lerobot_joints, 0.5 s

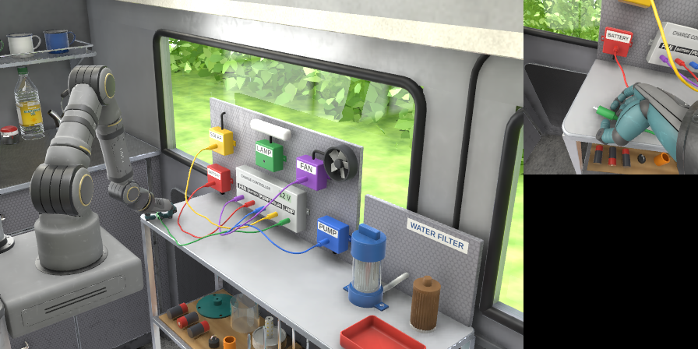R joints -45 43 -2 126 28 -36 42, 413 280 0, 15 53 -84, 96 -29 -1, 13, tips 14 21 91, 14 58 91, 5 36 62. Torso joints 578. Base. Camera -295 -1134 747, 57 74 -37, 79 -61 -1
{"j1.pos": -44.6, "j2.pos": 42.6, "j3.pos": -2.1, "j4.pos": 125.6, "j5.pos": 28.0, "j6.pos": -36.4, "j7.pos": 42.0, "grip.pos": 16, "thumb_x.pos": 14.4, "thumb_y.pos": 21.5, "thumb_z.pos": 90.7, "index_x.pos": 14.2, "index_y.pos": 57.7, "index_z.pos": 91.4, "middle_x.pos": 5.4, "middle_y.pos": 36.4, "middle_z.pos": 61.9, "t1.pos": 578.1, "forward.pos": 0.0, "left.pos": 0.0, "turn_left.pos": 0.0}

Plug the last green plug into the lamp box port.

{"j1.pos": -44.5, "j2.pos": 42.7, "j3.pos": -2.1, "j4.pos": 125.6, "j5.pos": 27.8, "j6.pos": -36.5, "j7.pos": 42.1, "grip.pos": 13, "thumb_x.pos": 14.3, "thumb_y.pos": 23.5, "thumb_z.pos": 90.6, "index_x.pos": 14.2, "index_y.pos": 54.7, "index_z.pos": 91.4, "middle_x.pos": 5.5, "middle_y.pos": 36.4, "middle_z.pos": 62.1, "t1.pos": 578.1, "forward.pos": 0.0, "left.pos": 0.0, "turn_left.pos": 0.0}
